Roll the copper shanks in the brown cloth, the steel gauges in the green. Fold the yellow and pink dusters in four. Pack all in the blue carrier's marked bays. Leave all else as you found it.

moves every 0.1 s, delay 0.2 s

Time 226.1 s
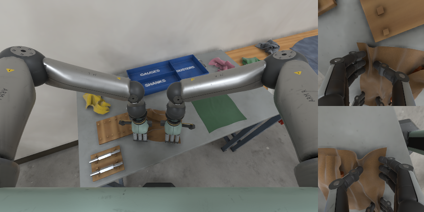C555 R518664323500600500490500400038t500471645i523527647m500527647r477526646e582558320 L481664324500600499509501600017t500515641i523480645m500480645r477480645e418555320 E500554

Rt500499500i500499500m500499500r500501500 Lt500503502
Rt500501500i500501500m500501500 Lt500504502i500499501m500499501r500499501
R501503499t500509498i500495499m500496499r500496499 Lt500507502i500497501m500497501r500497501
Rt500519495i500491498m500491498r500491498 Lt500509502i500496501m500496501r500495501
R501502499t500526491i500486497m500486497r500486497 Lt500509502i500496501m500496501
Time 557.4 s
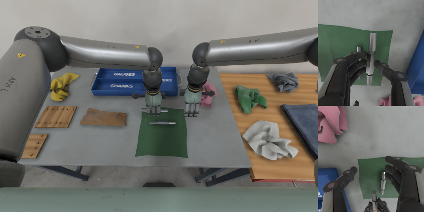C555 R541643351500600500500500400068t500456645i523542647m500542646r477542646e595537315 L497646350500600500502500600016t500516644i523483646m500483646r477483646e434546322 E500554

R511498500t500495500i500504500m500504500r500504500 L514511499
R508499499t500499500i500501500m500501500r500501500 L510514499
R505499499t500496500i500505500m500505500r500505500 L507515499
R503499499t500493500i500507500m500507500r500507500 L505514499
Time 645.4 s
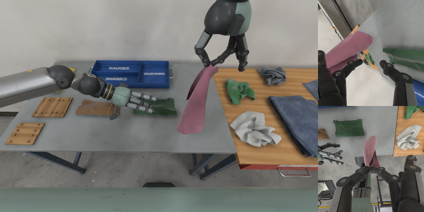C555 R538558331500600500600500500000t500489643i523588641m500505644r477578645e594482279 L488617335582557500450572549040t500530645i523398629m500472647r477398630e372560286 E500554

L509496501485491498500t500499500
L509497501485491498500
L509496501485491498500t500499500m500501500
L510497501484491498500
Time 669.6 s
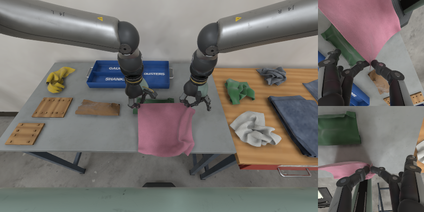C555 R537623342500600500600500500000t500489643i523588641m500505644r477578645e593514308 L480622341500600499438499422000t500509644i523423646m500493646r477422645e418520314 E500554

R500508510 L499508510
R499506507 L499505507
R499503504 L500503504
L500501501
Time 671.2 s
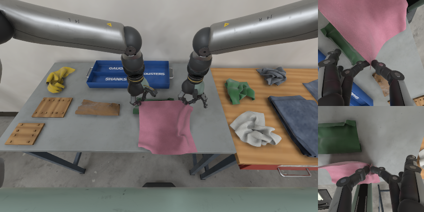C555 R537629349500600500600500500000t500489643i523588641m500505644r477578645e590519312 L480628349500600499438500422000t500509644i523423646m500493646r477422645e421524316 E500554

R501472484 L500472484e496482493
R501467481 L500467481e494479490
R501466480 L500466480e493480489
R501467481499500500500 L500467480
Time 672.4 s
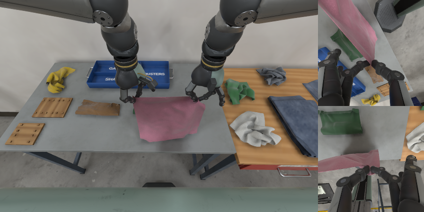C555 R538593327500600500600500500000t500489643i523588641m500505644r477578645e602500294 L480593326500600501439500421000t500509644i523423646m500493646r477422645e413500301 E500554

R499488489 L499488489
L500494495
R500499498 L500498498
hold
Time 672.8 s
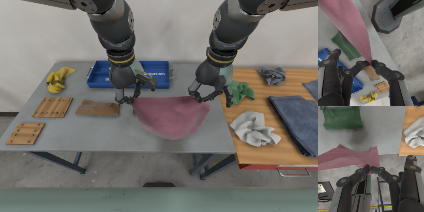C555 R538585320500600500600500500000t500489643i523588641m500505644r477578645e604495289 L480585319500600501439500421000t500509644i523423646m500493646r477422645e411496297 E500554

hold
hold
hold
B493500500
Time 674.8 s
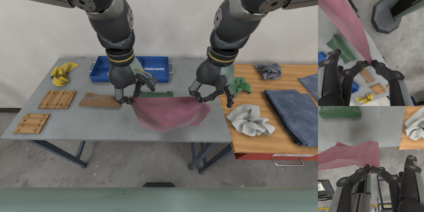C555 R538585319500600500600500500000t500489643i523588641m500505644r477578645e604495289 L480584319499600500439500421000t500509644i523423646m500493646r477422645e411496298 E500554

R499499480 L499499481
R499501476 L499501476500501499500
R499503476 L499503477
R499506483 L499506484
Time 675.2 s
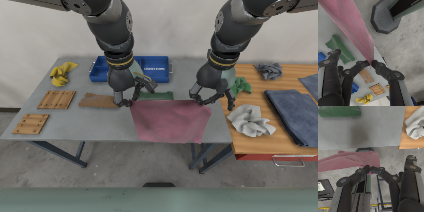C555 R537585315500600500600500500000t500489643i523588641m500505644r477578645e605495287 L480584315500600500439500421000t500509644i523423646m500493646r477422645e410496296 E500554

R500509492 L499509492
R500517496 L500516496
R500523496 L500523496e504509509
R500525496 L500526496e505510511
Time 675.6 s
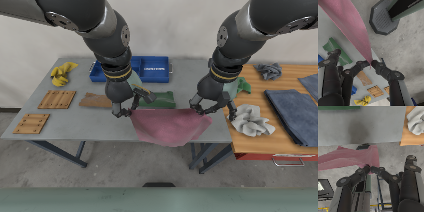C555 R537588309500600500600500500000t500489643i523588641m500505644r477578645e606496288 L479587309500600500438500421000t500509644i523423646m500493646r477422645e408497297 E500554

R500524497 L499524497e504512511
R500520497 L499520497
R499513498 L499514498
R499506498 L499506498
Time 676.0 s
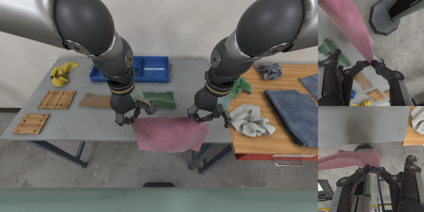C555 R537598308500600499600500500000t500489643i523588641m500505644r477578645e605501293 L479598308500600500438500421000t500509644i523423646m500493646r477422645e409502301 E500554

hold
L500499498
hold
hold
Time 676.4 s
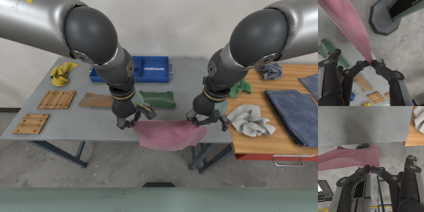C555 R537602307500600499600500500000t500489643i523588641m500505644r477578645e605503295 L479602307500600500438500421000t500509644i523423646m500493646r477422645e410504303 E500554

hold
hold
R500499499
Re498497499
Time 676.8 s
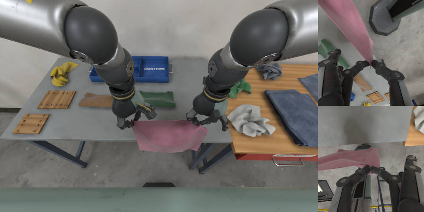C555 R537602307500600500600500500000t500489643i523588641m500505644r477578645e605503295 L479602308500600500438500421000t500509644i523423646m500493646r477422645e410504303 E500554

hold
hold
R500504502 L500505502
R500509505 L500510505
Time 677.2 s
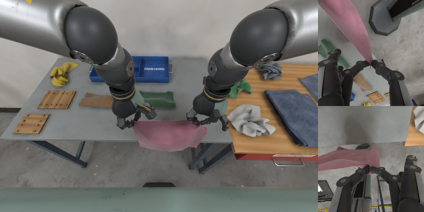C555 R537602307500600499600500500000t500489643i523588641m500505644r477578645e604502294 L479602308500600500438500421000t500509644i523423646m500493646r477422645e410504303 E500554

R500515510 L500515510
R500520513501500500500 L500519514
R500521515 L499521515500500501500
R500519515 L499520515
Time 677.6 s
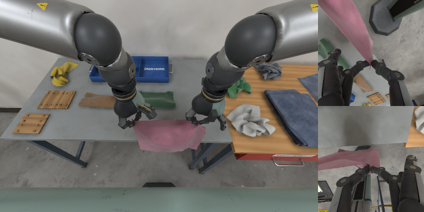C555 R537606310500600499600500500000t500489643i523588641m500505644r477578645e604504297 L479606310500600500438500421000t500509644i523423646m500493646r477422645e411507305 E500554

R500515515 L500516515e505509507
R500512516 L500512516e504507505
R500509517 L500509517e503507505
R499508518 L499509518e503509506
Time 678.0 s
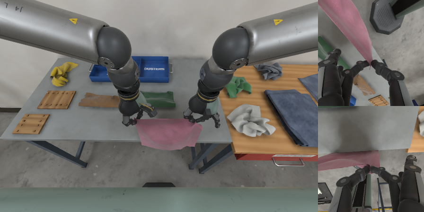C555 R537615317500600500600500500000t500489643i523588641m500505644r477578645e602510301 L479615317499600499438499421000t500509644i523423646m500493646r477422645e413512309 E500554

R499508519 L499509520e504507505
R500508520 L499508520e505507505
R500507520 L500507520e505506505
R500506520 L500506520e505506505
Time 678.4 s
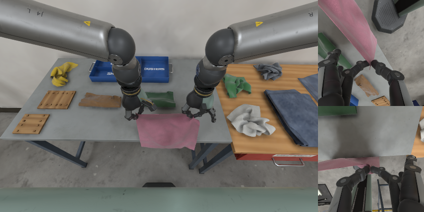C555 R537619326500600500600500500000t500489643i523588641m500505644r477578645e599513305 L479619326499600499438499421000t500509644i523423646m500493646r477422645e415515311 E500554

R500506520 L500506520e506507505
R499505520 L500506520e507507505
R499505520 L500506520e507505504
R500505520 L500505520e507505504
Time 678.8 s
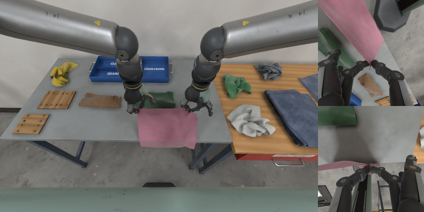C555 R538623335500600500600500500000t500489643i523588641m500505644r477578645e597515307 L479622335499600499438499421000t500509644i523423646m500493646r477422645e417518313 E500554

R500505520 L499505520e508506505
R500504520 L500504520e508505505
R500504521 L500504520e509506505
R499503520 L499504520e510505504
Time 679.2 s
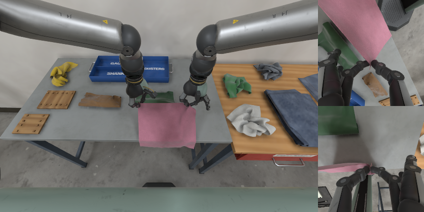C555 R538625344500600500600500500000t500489643i523588641m500505644r477578645e593517310 L479625344499600499438499421000t500509644i523423646m500493646r477422645e420520315 E500554

R499503520 L500504520
R500503521 L500503521
R500503522 L500503523
R500502524 L500502524
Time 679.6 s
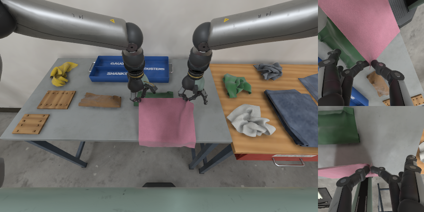C555 R538627354500600500600500500000t500489643i523588641m500505644r477578645e589519312 L479627354499600499438499421000t500509644i523423646m500493646r477422645e425522317 E500554

R499502525e487514509 L500502525
R499501525e486515509 L499502524
R500501519 L500501520
R500500513 L500500513
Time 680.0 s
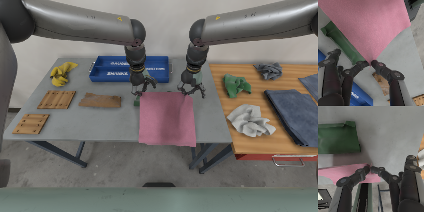C555 R538628365500600500600500500000t500489643i523588641m500505644r477578645e584523315 L480628365499600499438499421000t500509644i523423646m500493646r477422645e430525319 E500554

R500499506 L500499505
L499499500
hold
hold
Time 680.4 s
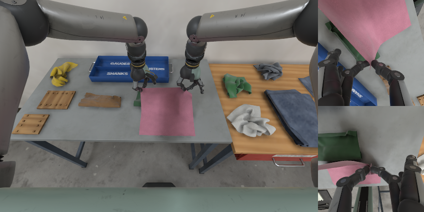C555 R538629371500600500600500500000t500489643i523588641m500505644r477578645e580526317 L480629371499600499438499421000t500509644i523423646m500493646r477422645e434527319 E500554

hold
hold
R500500499
R500500498
hold
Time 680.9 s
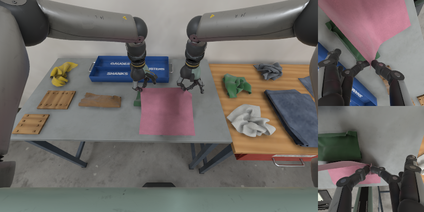C555 R538629372500600500600500500000t500489643i523588641m500505644r477578645e580526317 L480629372499600499438499421000t500509644i523423646m500493646r477422645e434527319 E500554

hold
hold
R500499495 L500499495
R499499489 L499499491501500499500
R499500483 L499499485
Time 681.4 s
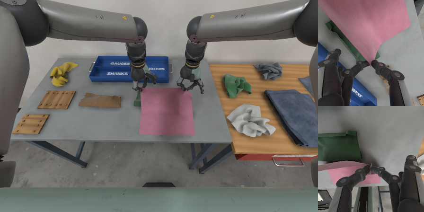C555 R538629371500600500600500500000t500489643i523588641m500505644r477578645e580526317 L480629371499600499438499421000t500509644i523423646m500493646r477422645e434527319 E500554

R499500478 L499500480
R499500475 L499500478e492497498
R499500475 L500500478e492495497
R500501478 L500500479
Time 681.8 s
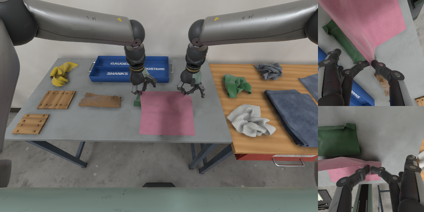C555 R538629364500600501600500500000t500489643i523588641m500505644r477578645e584525316 L479629365500600500438500421000t500509644i523423646m500493646r477422645e430526319 E500554

R499502479499500500500 L500502480
R499503480 L499504480
R499505480 L499505480
R500506481 L500506480
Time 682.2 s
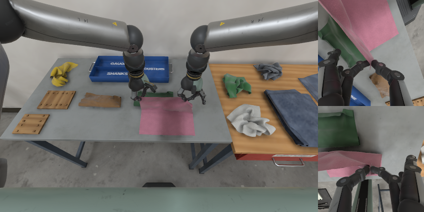C555 R537630355500600500600500500000t500489643i523588641m500505644r477578645e589524314 L479630356500600501438501421000t500509644i523423646m500493646r477422645e425524317 E500554

R500507481 L500507480
R500508482 L500508482
R500509483 L500509483
R500510484 L500510484
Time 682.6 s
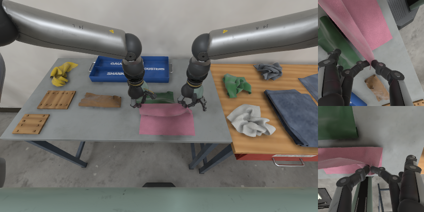C555 R537634347500600500600500500000t500489643i523588641m500505644r477578645e592525313 L479633348500600500438500421000t500509644i523423646m500493646r477422645e422525317 E500554

R500512484 L500512484e499504501
R500513485 L500513485
R500514486 L499514486
R500515487 L500516487
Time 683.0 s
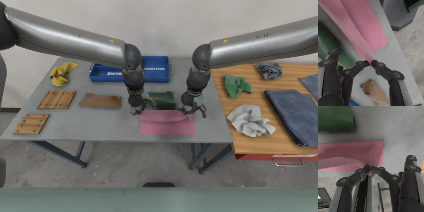C555 R537639340500600500600500500000t500489643i523588641m500505644r477578645e594528313 L479638342500600500438500421000t500509644i523423646m500493646r477422645e420528317 E500554

R500516488 L500517488
R500519488e499509503 L500519489
R500520489 L499520490
R499516492 L499516491
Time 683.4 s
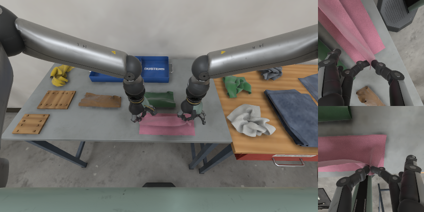C555 R537646335500600500600500499000t500489643i523588641m500505644r477578645e595532314 L479646337500600500438500421000t500509644i523423646m500493646r477422645e420532318 E500554

R499512494e502515502 L500512493
R500506497
L500501498
L500499499
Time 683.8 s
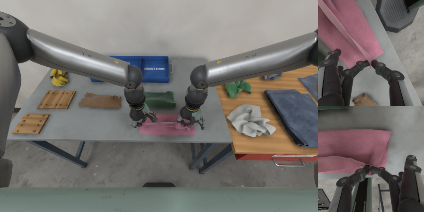C555 R537653332500600500600500499000t500489643i523588641m500505644r477578645e594537315 L479653334500600500438500421000t500509644i523423646m500493646r477422645e421537319 E500554

hold
hold
R499499499
hold
R499499499
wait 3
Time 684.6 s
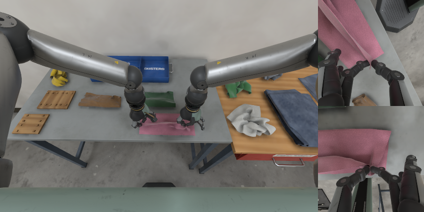C555 R537653332500600500600500500000t500489643i523588641m500505644r477578645e594538315 L479653334500600500438500421000t500509644i523423646m500493646r477422645e421537320 E500554

R500492501 L500493501
R500485503 L500485504
R501478506 L499477507e500484497
R501474508 L499473510
R501473511 L500473512
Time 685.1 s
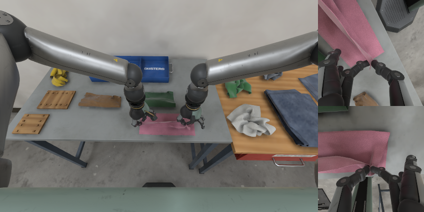C555 R537650333500600500600500500000t500489643i523588641m500505644r477578645e595536315 L479650335500600500438500421000t500509644i523423646m500493646r477422645e420535319 E500554

R500475513 L500475513
R500478515500500500500 L500478515
R500480516 L499481517
R500481519 L500482520
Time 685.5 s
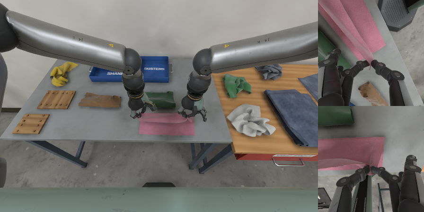C555 R537639338500600500600500500000t500489643i523588641m500505644r477578645e596530313 L479638340500600500438501421000t500509644i523423646m500493646r477422645e420528317 E500554

R500483521 L500483521e509491500
R500487521 L500486521
R500491522501500500500 L500490522
R500495523 L499495523
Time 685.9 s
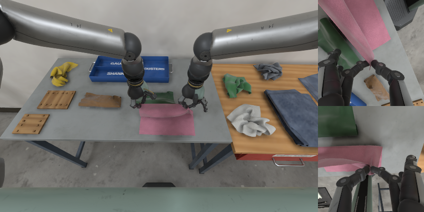C555 R537631347500600500600500500000t500489643i523588641m500505644r477578645e594526313 L479631349500600500438500421000t500509644i523423646m500493646r477422645e422524317 E500554

R500499524 L499499524
R499503525 L499503525
R499505526 L500506526
R499506524 L500507524
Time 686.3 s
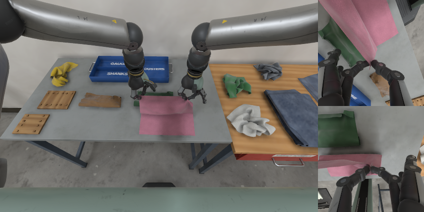C555 R537629357500600500600500500000t500489643i523588641m500505644r477578645e590526314 L479628360500600500438500421000t500509644i523423646m500493646r477422645e426524318 E500554

R500508521 L500508521e520509505
R500513515 L500513515
R499516510 L500515510
R500511504 L499511504
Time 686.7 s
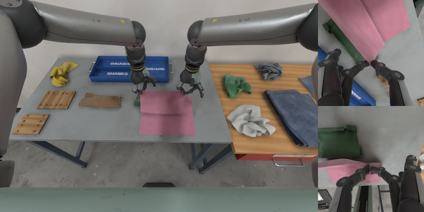C555 R538632368500600500600500500000t500489643i523588641m500505644r477578645e583529317 L479632370500600499438500421000t500509644i523423646m500493646r477422645e433528320 E500554

hold
hold
hold
hold
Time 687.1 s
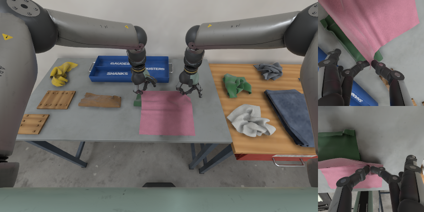C555 R538637371500600500600500500000t500489643i523588641m500505644r477578645e581532318 L479637373500600500438500421000t500509644i523423646m500493646r477422645e436531320 E500554

hold
hold
hold
R500499499
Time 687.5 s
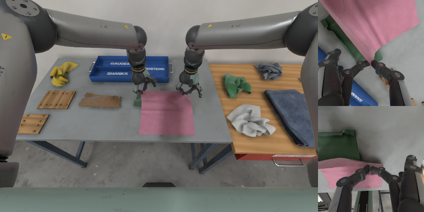C555 R538637371500600501600500500000t500489643i523588641m500505644r477578645e581532319 L479636373500600500438500421000t500509644i523423646m500493646r477422645e435531321 E500554

hold
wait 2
R500496495 L500496495
R500493491 L500493491
R500489486 L500489485
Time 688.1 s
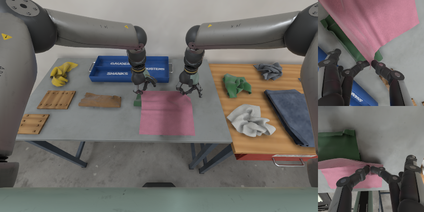C555 R538637371500600501600500500000t500489643i523588641m500505644r477578645e581532319 L479636373500600500438500421000t500509644i523423646m500493646r477422645e435531321 E500554

R500486481499500500500e508489495 L500486480
R500487478e508489495 L499487478
R499490478 L500490479
R500494479 L500494479
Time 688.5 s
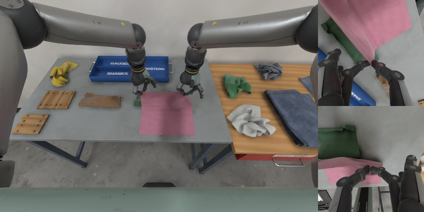C555 R538633366500600500600500500000t500489643i523588641m500505644r477578645e585528317 L479632368500600500438500421000t500509644i523423646m500493646r477422645e431528319 E500554

R500498481 L499498481
R500500481 L500500481
R500501480 L500501480
R500501480 L499501479e496498498
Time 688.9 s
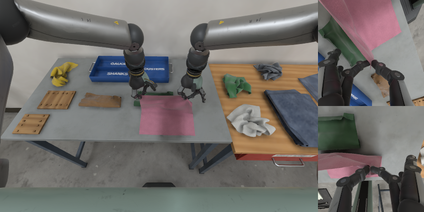C555 R537630357500600500600500500000t500489643i523588641m500505644r477578645e589526315 L479630359500600500438501421000t500509644i523423646m500493646r477422645e426525318 E500554

R499501479 L499501479
R500502480 L500502480
R500504481 L500504481
R500506481 L500506482
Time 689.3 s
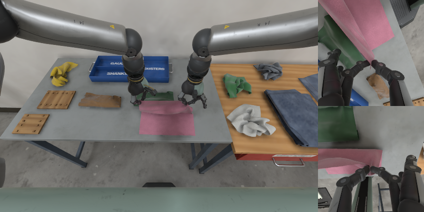C555 R537631349500600500600500500000t500489643i523588641m500505644r477578645e593526313 L479630351500600500438501421000t500509644i523423646m500493646r477422645e422524317 E500554

R500508482 L500508482
R500510483 L500509482
R500511483 L499511483
R500512483 L499512484
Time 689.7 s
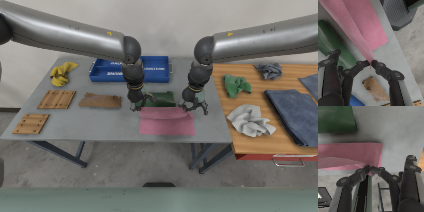C555 R537633341500600500600500500000t500489643i523588641m500505644r477578645e596527312 L479633343500600500438500421000t500509644i523423646m500493646r477422645e420525317 E500554

R500513484 L500514484e504508503
R500516485 L500516484e504508503
R500517486 L500517486
R499515488e498508503 L499515488
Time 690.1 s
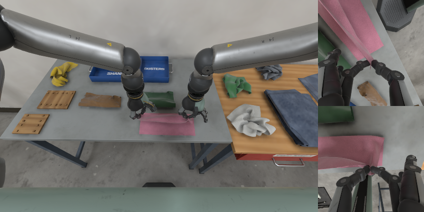C555 R537639334500600500600500500000t500489643i523588641m500505644r477578645e597531313 L479639336500600500438500421000t500509644i523423646m500493646r477422645e419528317 E500554

R499510492e499504502 L499511491
R500505495 L500505495500500500500
L500501498
hold
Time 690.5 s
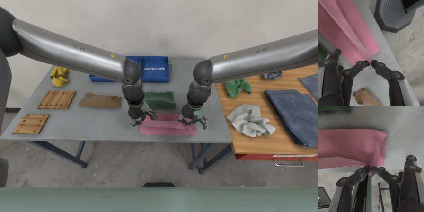C555 R537646330500600499600500500000t500489643i523588641m500505644r477578645e597534314 L479646332500600500438500421000t500509644i523423646m500493646r477422645e419532318 E500554

hold
hold
R499495503 L500495502
R499490507 L500490507
R500485512 L500484513
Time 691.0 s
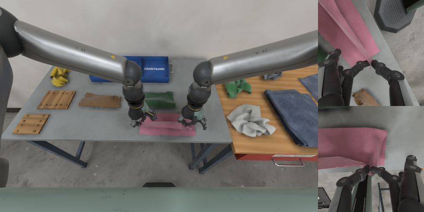C555 R537646330500600499600500500000t500489643i523588641m500505644r477578645e597534314 L479646332500600500438500421000t500509644i523423646m500493646r477422645e420533318 E500554

R500481516 L500480517
R500478520 L500478520
R500478521 L499479522
R499481522501500500500 L500481523
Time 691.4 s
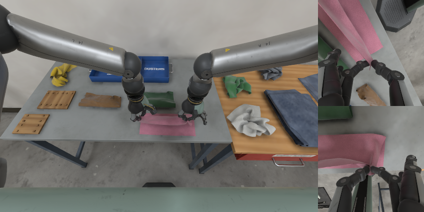C555 R537641335500600500600500499000t500489643i523588641m500505644r477578645e597531313 L479640337500600500438500422000t500509644i523423646m500493646r477422645e419529318 E500554

R500486522 L500486523e512493501
R500489522 L500489523
R500491523 L500491523
R499493524 L500493523
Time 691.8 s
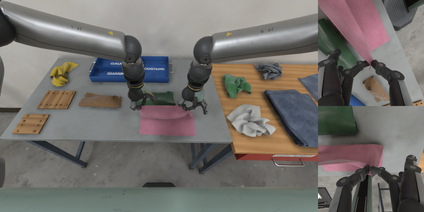C555 R537633345500600500600500500000t500489643i523588641m500505644r477578645e595527313 L479633347500600500438500421000t500509644i523423646m500493646r477422645e422525317 E500554

R500495523 L499495523
R500499523 L499499523
R500504522 L499504522
R500510518 L500510519
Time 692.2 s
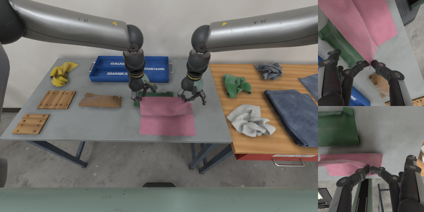C555 R537630356500600500600500500000t500489643i523588641m500505644r477578645e591526314 L479629358500600500438500421000t500509644i523423646m500493646r477422645e426525318 E500554

R499512512 L500512513
R499507498 L500507498
R500500484 L500500484e496498499
R500497473e510495495 L499497473e491493497
